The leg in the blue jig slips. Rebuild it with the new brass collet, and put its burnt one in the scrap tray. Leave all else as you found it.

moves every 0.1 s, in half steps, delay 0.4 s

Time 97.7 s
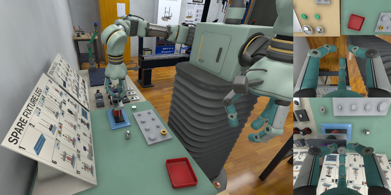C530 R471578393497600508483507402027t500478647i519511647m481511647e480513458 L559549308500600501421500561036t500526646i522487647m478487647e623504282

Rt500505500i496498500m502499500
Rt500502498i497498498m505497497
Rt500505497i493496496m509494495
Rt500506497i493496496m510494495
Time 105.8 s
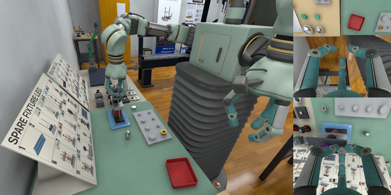C530 R471578393497600507507508401019t500483646i514508646m484509646e480510458 L559549308500600501421500561036t500526646i522487647m478487647e623504282

R501496501504370490500t500514493i485493492m516491492
R503496500504370490500
R503496500503370492500
R504496501504370490500m515491492
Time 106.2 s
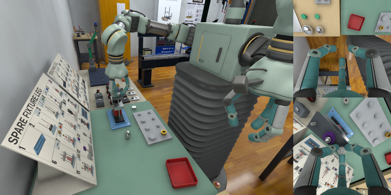C530 R471578393497600508577507436018t500483646i514508646m484509645e481506458 L559549309500600501421500561036t500526646i522487647m478487647e623504282

R504496501504370490500
R504496501504370490500
R504496501503370489500
R504496501503370489500i483493491m514490492
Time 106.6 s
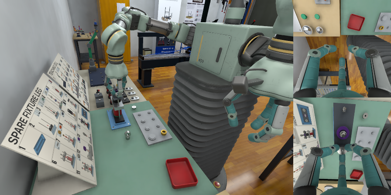C530 R471578393496600507599503511018t500483646i515508646m485509645e482503457 L559549308500600501421500561036t500526646i522487647m478487647e623504282

R504496501504370490500
R504496501504370490500
R504496501504370490500
R504496504504370490500
